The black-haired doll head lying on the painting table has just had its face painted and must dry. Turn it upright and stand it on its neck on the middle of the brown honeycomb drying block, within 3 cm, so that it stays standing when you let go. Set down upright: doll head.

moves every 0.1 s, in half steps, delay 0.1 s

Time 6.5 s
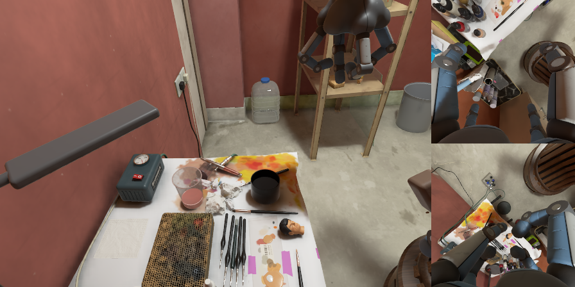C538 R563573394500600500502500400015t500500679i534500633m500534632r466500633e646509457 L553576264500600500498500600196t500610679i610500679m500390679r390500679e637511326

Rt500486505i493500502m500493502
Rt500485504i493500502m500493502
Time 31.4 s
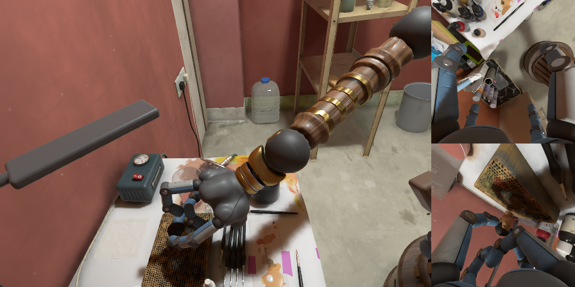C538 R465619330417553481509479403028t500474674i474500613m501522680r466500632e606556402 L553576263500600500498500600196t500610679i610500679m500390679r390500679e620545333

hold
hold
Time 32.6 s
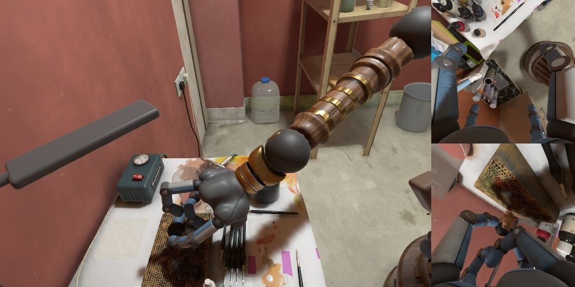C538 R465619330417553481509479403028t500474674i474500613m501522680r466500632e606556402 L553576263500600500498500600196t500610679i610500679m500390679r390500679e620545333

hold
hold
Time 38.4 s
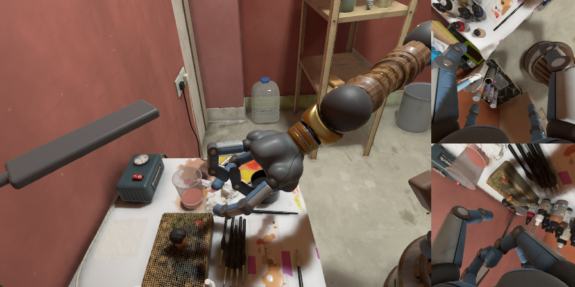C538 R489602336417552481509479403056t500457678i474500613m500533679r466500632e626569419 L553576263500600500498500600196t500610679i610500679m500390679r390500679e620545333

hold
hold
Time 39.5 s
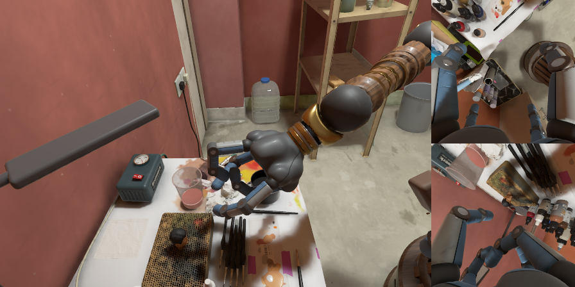C538 R489602336417552481509479403056t500457678i474500613m500533679r466500632e626569419 L553576263500600500498500600196t500610679i610500679m500390679r390500679e620545333

hold
hold
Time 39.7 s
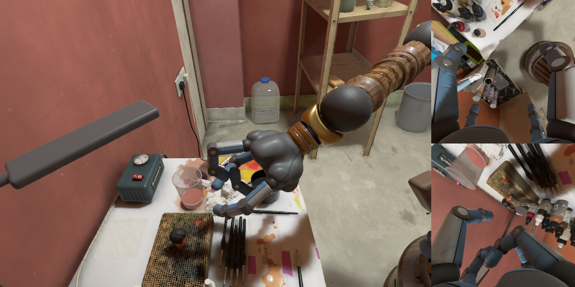C538 R489602336417552481509479403056t500457678i474500613m500533679r466500632e626569419 L553576263500600500498500600196t500610679i610500679m500390679r390500679e620545333

hold
hold
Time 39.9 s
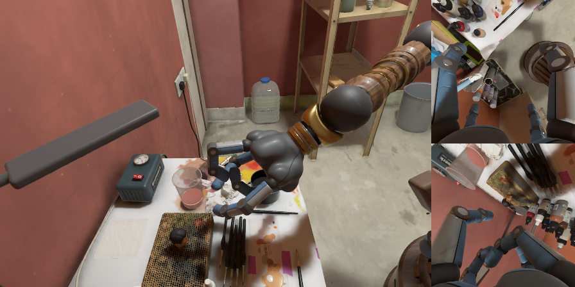C538 R489602336417552481509479403056t500457678i474500613m500533679r466500632e626569419 L553576263500600500498500600196t500610679i610500679m500390679r390500679e620545333

hold
hold
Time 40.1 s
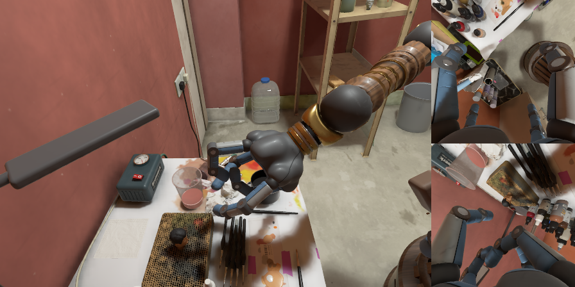C538 R489602336417552481509479403056t500457678i474500613m500533679r466500632e626569419 L553576263500600500498500600196t500610679i610500679m500390679r390500679e620545333

done
